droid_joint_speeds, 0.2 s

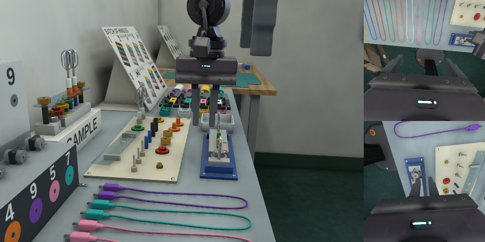R joints 92 25 -112 103 -69 -3 78, 422 -75 904, 0 0 -100, 100 -1 0, 20. L joints 153 18 -147 132 -33 29 -172, 365 131 1064, 0 0 -100, 0 -100 0, 110. Torso joints 786. Base. Camera 416 529 1082, 8 -95 -29, -100 -9 2

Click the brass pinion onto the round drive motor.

[-0.04, -0.31, 0.03, -0.75, 0.00, 0.24, -0.39, 0.82, 0.01, 0.00, 0.01, 0.01, 0.00, 0.00, 0.01, 0.00, 0.000, 0.000, 0.000, 0.00]
